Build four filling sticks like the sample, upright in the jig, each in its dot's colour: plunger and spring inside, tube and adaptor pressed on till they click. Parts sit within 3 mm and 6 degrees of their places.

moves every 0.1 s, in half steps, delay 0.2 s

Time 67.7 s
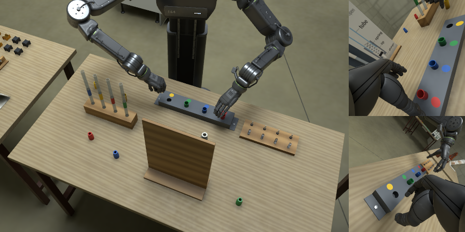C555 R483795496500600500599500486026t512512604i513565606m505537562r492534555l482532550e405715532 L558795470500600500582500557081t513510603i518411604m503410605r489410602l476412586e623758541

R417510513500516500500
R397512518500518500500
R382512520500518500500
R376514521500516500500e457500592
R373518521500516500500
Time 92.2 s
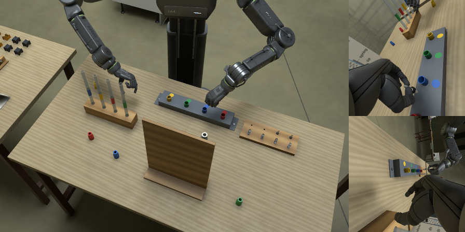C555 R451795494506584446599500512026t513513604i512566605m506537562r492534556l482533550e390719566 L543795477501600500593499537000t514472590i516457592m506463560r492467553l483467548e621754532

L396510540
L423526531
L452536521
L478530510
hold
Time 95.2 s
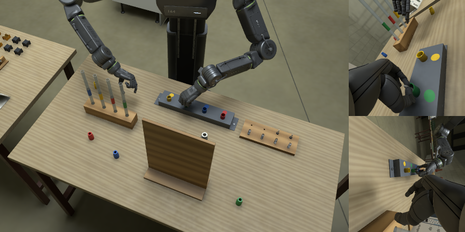C555 R451795494506584446599500512026t513513604i512566605m506537562r492534556l482533550e390719566 L516808486492600499593508537000t514472590i516457591m506463560r492467553l483467548e606767532

Lt500501500i500499500m500500501r500501500
L503496501t500502500m500500501r500500501
L505482501500498500500t500502500i500498500
L512466497499496498500t500503500i500497500
L538456490499494498500t500505500i499492500
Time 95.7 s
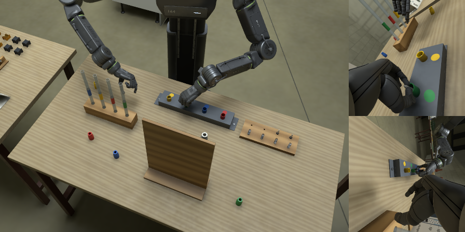C555 R451795494506584446599500512026t513513604i512566605m506537562r492534556l482533550e390719566 L516808486492600499593508537001t515473590i516456592m506463560r492467553l483467548e606767532

L566456478501494497500t499508500i498488499m500500501r500500501l500500501
L595468468502492499500t499505501i498490500m500500502
L616482460501492497500t500501500i499494500r500500501l500500502
L625492457501492497500t500499500
L631498454501492497500
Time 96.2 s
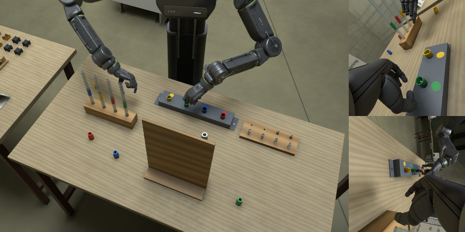C555 R451795494506584446599500512026t513513604i512566605m506537562r492534556l482533550e390719566 L525801483493600499591506541014t514480590i514444591m506463561r492466554l482467549e612762532

L631500454501492497500r500500501
L632502456501492497500
L632502456501492497500
L632502456501492497500
L631502454501490497500
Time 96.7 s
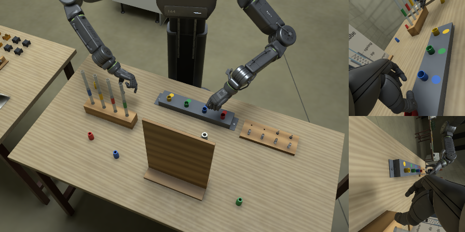C555 R451795494506584446599500512026t513513604i512566605m506537562r492534556l482533550e390719566 L548800475495600499589505545014t514479590i514442592m506463562r492466555l482467550e625752537

L631502454501490497500
L631502454501490497500
L629502455500492496500
L630502457500492496500
L630502457500492496500
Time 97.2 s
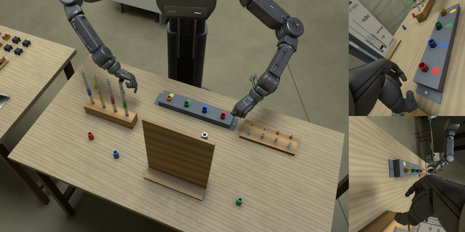C555 R451795494506584446599500512026t513513604i512566605m506537562r492534556l482533550e390719566 L578801464496600500586503551014t514479590i514442592m506463562r492466556l482467550e632745540

L629504455501492497500
L627506456501492497500
L619516458500492496500
L604528465500492496500
L574538476500492496500
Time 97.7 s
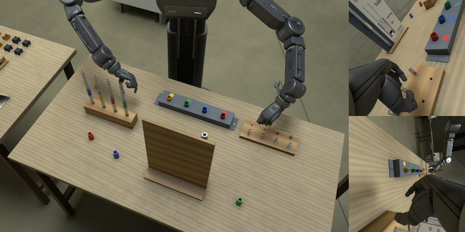C555 R451795494506584446599500512026t513513604i512566605m506537562r492534556l482533550e390719566 L602802456498600500583502555014t514479590i514442592m506463562r492466556l482467550e631744538

L545542486
L522532494
L509518499
L501506502499498498500
hold
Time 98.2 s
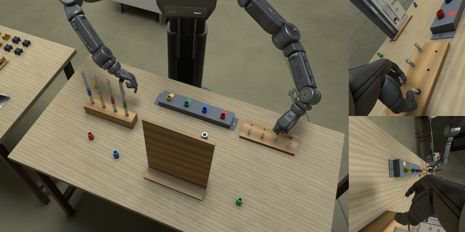C555 R451795494506584446599500512026t513513604i512566605m506537562r492534556l482533550e390719566 L620809449499600500580501560014t514479590i514442592m506463562r492466556l482467550e625746531

hold
hold
L498508501t501495500i501505500
L498518501
L498524501i501505500
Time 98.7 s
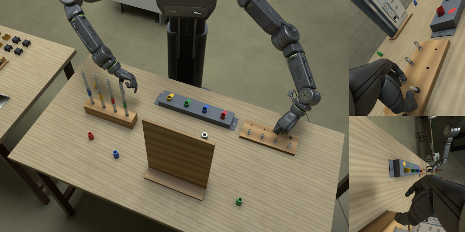C555 R451795494506584446599500512026t513513604i512566605m506537562r492534556l482533550e390719566 L620810449500600500580500560014t514479590i514442592m506463562r492466556l482467550e625747531

L498522501t500498500i500505500
L499516503t500499500i500505500
Lt500499500i501505500
Lt500498500i501505500
Lt500497500i501505500
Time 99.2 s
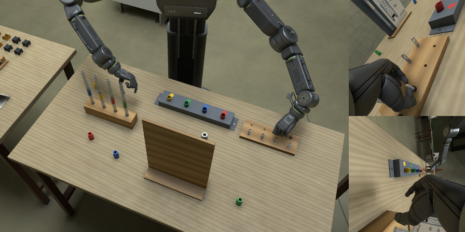C555 R451795494506584446599500512026t513513604i512566605m506537562r492534556l482533550e390719566 L620814449500600500580500560005t515474590i515450592m506463562r492466556l482467550e623748529

Lt500496500i500505500
Lt500496500
Lt500499499i500501499
L501496502i500502498m500500499r499500498l500500499
L501480502m500500498l500500498e513486502
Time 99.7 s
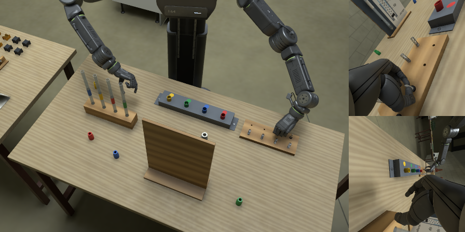C555 R451795494506584446599500512026t513513604i512566605m506537562r492534556l482533550e390719566 L620814449500600500580500560000t515471591i516456593m506463562r492466556l482467550e623749529

L497458502e523478512
L478438510500496500500i500501499m500500498r500499498
L454428520500492500500
L420438530500490500500
L394452541500490500500
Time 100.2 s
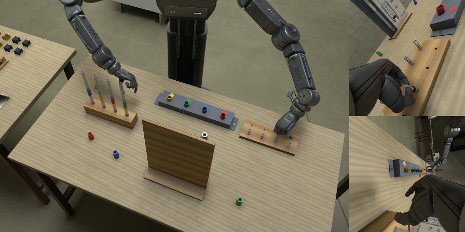C555 R451795494506584446599500512026t513513604i512566605m506537562r492534556l482533550e390719566 L619809449500600500580500561000t514472590i516456591m506463560r491466553l482467548e626746531

L374468546501490502500
L367476550499490503500
L364480549499490503500
L365482551499490503500
L364480549499490503500
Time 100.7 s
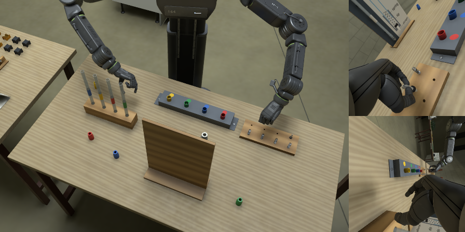C555 R451795494506584446599500512026t513513604i512566605m506537562r492534556l482533550e390719566 L599800456501600500575499566000t514472590i516456591m506463559r492465552l482467548e634741540

L364482549499490503500
L364482549499490503500
L366482548501490502500
L367482550501490502500
L368482547501490502500
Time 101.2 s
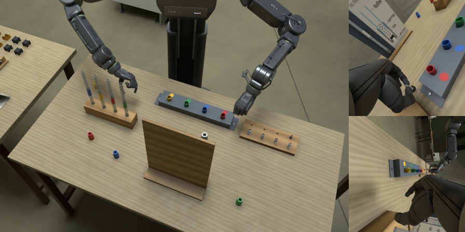C555 R451795494506584446599500512026t513513604i512566605m506537562r492534556l482533550e390719566 L571797466501600500570500571000t514472590i516456591m506463559r492465552l482467548e633744540

L377492546499490503500
L388506542499490503500
L419524531499490503500
L448536521500492500500
L476532510
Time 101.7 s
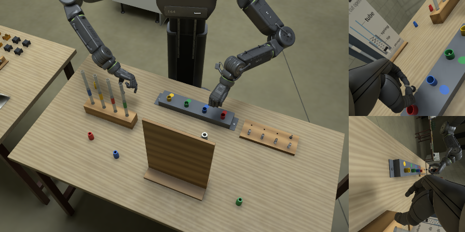C555 R451795494506584446599500512026t513513604i512566605m506537562r492534556l482533550e390719566 L545795475500600500565500576000t514472590i516456591m506463559r492465552l482467548e622755535

hold
hold
hold
hold
L499500503498500501500
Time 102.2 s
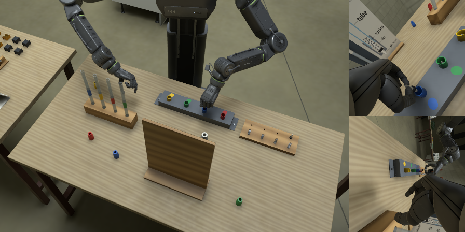C555 R451795494506584446599500512026t513513604i512566605m506537562r492534556l482533550e390719566 L538800477500600500562500579000t514472590i516456591m506463559r492465552l482467548e617761535

L499502503497500502500
L499508503496500505500
L501516502496500505500
L502522503
L501524502
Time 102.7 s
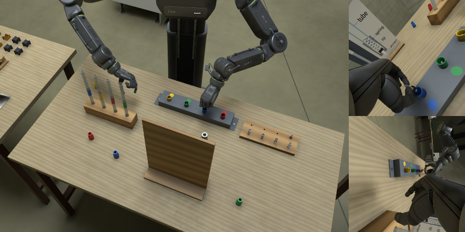C555 R451795494506584446599500512026t513513604i512566605m506537562r492534556l482533550e390719566 L538800477500600499562501579000t514472590i516456591m506463559r492465552l482467548e617761536

L501524502
L501524502
L501524502
L502522503
L501516502
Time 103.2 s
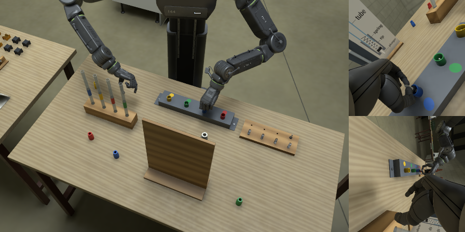C555 R451795494506584446599500512026t513513604i512566605m506537562r492534556l482533550e390719566 L538805477498600498562503578000t514472590i516456591m506463559r492465552l482467548e617763538

hold
hold
hold
hold
L502498503t500498500i500501500l500500499
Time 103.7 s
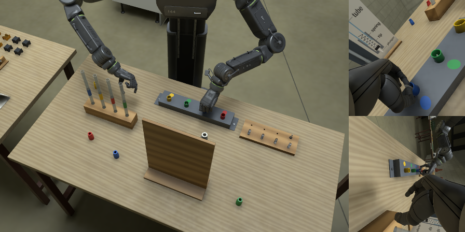C555 R451795494506584446599500512026t513513604i512566605m506537562r492534556l482533550e390719566 L538808477498600498562503579000t514472590i516456591m506463559r492465552l482467548e616764538

Lt500499500l500500499
L501496502t500501500i500499500l500500501
L503494501t500502500l500500501
L504480500500494500500t500503500i500498500
L514466496500488500500t500503500i499497500e510486494
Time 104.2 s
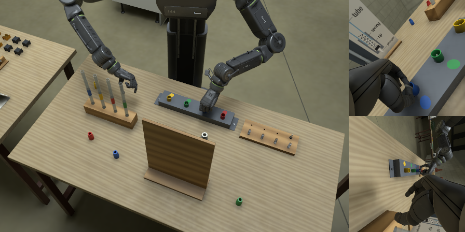C555 R451795494506584446599500512026t513513604i512566605m506537562r492534556l482533550e390719566 L538808478498600498562503579000t514472590i516455592m506463559r492465552l482467548e616764539

L540456489500482500500t500506500i499492500m500500501r500500501
L570456478500478500500t500507500i499489500m500500502l501500501
L599468468500474500500t500504500i499491500r500500502
L620482460502472499500t500501500m500500502
L630494457502472499500l500500501
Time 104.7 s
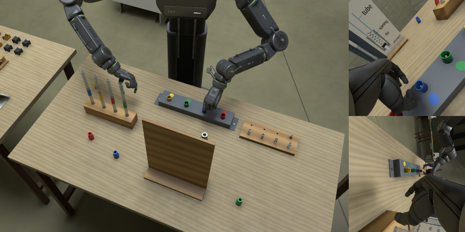C555 R451795494506584446599500512026t513513604i512566605m506537562r492534556l482533550e390719566 L541803476498600498556503583008t514477590i515450592m506463560r492465553l482467548e619760538

L633500455502474499500r500501501
L633502455500474500500
L635502454500472500500
L636502456500472500500
L636502456501472497500
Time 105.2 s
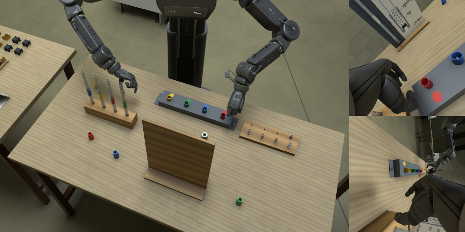C555 R451795494506584446599500512026t513513604i512566605m506537562r492534556l482533550e390719566 L568800467498600499538502592014t514479590i514443592m506463562r492466555l482467550e630750543

L635502454501472497500
L635502454501472497500
L633500455499472498500
L633500455499474498500
L634502457499474498500
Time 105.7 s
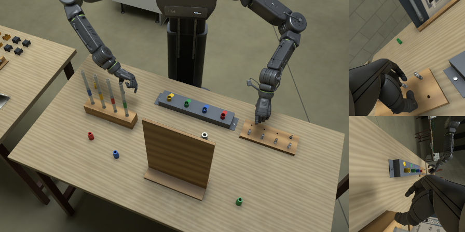C555 R451795494506584446599500512026t513513604i512566605m506537562r492534556l482533550e390719566 L596801457499600499519501598014t514479590i514443592m506463562r492466555l482467550e635743546

L634506457502472499500
L624514458502472499500
L609526464501472497500
L578538475499476498500
L549544485499482498500
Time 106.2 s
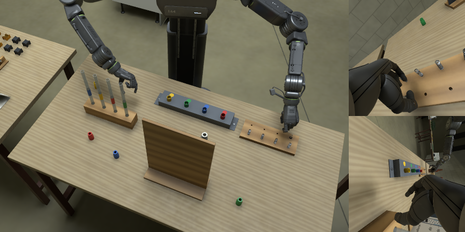C555 R451795494506584446599500512026t513513604i512566605m506537562r492534556l482533550e390719566 L621802448499600500502500600014t514479590i514443592m506463562r492466555l482467550e635742543

L524534493499488498500
L508520498
hold
hold
hold
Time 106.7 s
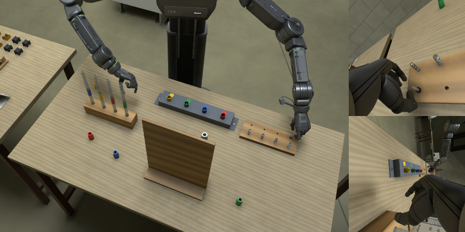C555 R451795494506584446599500512026t513513604i512566605m506537562r492534556l482533550e390719566 L635809444499600500488500599014t514479590i514443592m506463562r492466555l482467550e631746539

hold
hold
hold
L498498501
hold
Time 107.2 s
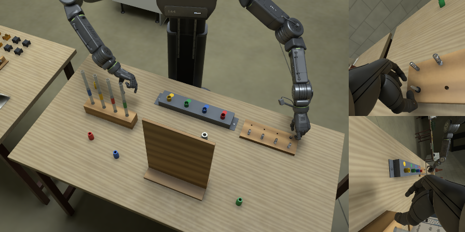C555 R451795494506584446599500512026t513513604i512566605m506537562r492534556l482533550e390719566 L634810444500600500488500599014t514479590i514443592m506463562r492466555l482467550e631746539

hold
L499498503
hold
hold
L498508501t500498500i500503500
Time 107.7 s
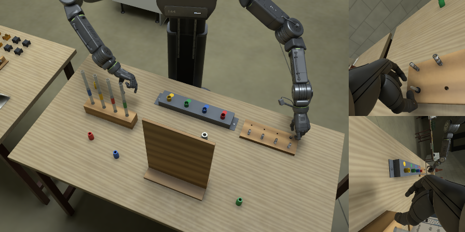C555 R451795494506584446599500512026t513513604i512566605m506537562r492534556l482533550e390719566 L634810443500600500488500599014t514479590i514443592m506463562r492466555l482467550e631746539

L497518502t500495500i500505500
L496524500
L498524501i500505500
Lt500498500i500505500
L499508503i501505500
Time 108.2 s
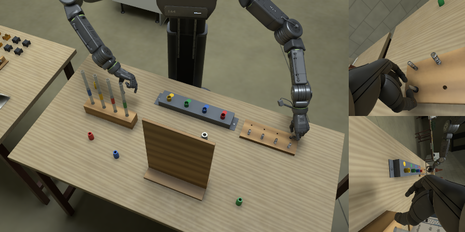C555 R451795494506584446599500512026t513513604i512566605m506537562r492534556l482533550e390719566 L634812444500600500488500599009t514476590i515446592m506463562r492466555l482467550e630747539

Lt500498500i501505500
Lt500497500i501505500
Lt500497500i500505499
Lt500496500i500504499
Lt500500499i500501500
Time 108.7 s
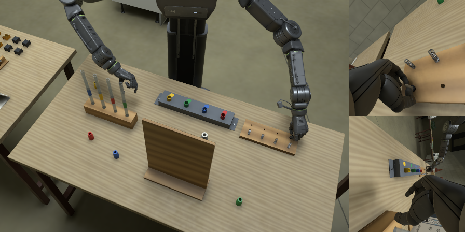C555 R451795494506584446599500512026t513513604i512566605m506537562r492534556l482533550e390719566 L634814443500600500488500599001t514472590i516454592m506463562r492466555l482467550e629748538

L501496502t500499499i500501499m500500499r500500499l500500499
L499480503m500500498l500500498
L497460502500502500500t501498500i501503499r500499498
L482440508500512500500m500500498
L462432515500522500500e530460515
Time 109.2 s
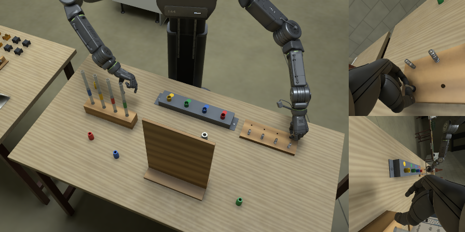C555 R451795494506584446599500512026t513513604i512566605m506537562r492534556l482533550e390719566 L634814443500600500488500599000t514472590i516455592m506463562r492466555l482467550e629748538

L432438526500528500500t500498499i500502499r500500499
L405450535500532500500
L385466541501532502500
L376476545501534502500
L371480545501534502500
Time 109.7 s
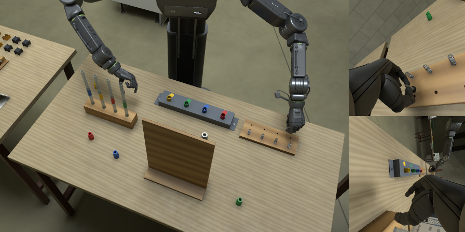C555 R451795494506584446599500512026t513513604i512566605m506537562r492534556l482533550e390719566 L625802446501600499501501600000t514471591i516456592m506463559r492466553l482467548e635741542

L371482545501534502500
L371482545501532502500
L371482545501532502500
L371482545501532502500
L371482545501534502500
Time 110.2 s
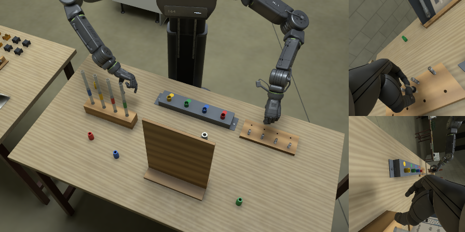C555 R451795494506584446599500512026t513513604i512566605m506537562r492534556l482533550e390719566 L602798454501600499522500598000t514471590i516456592m506463559r492466553l482467548e636740545

L373482544501534502500
L376484545501534502500
L383496542501532502500
L397510537500532500500
L426526527500528500500
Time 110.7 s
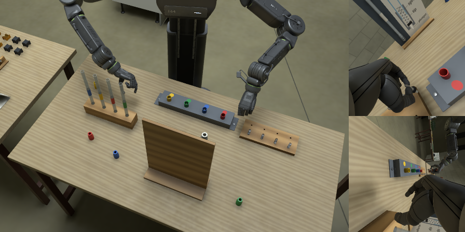C555 R451795494506584446599500512026t513513604i512566605m506537562r492534556l482533550e390719566 L576795462500600500543500590000t514471590i516456592m506463559r492466553l482467548e632745542

L454536517500522500500
L480530509501514502500
hold
hold
hold
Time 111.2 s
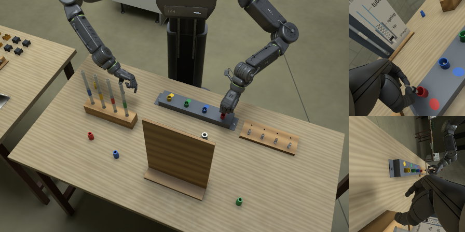C555 R451795494506584446599500512026t513513604i512566605m506537562r492534556l482533550e390719566 L559799468501600500561500579000t514471590i516456592m506463559r492466553l482467548e627751539

hold
hold
hold
hold
hold
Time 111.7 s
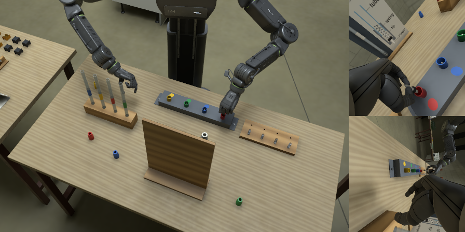C555 R451795494506584446599500512026t513513604i512566605m506537562r492534556l482533550e390719566 L559800468500600500562500579000t514471590i516456592m506463559r492466553l482467548e627751539

L501500502498500504500
L500502500492500507500
L501508502492500509500
L502514503490500510500
L502520503
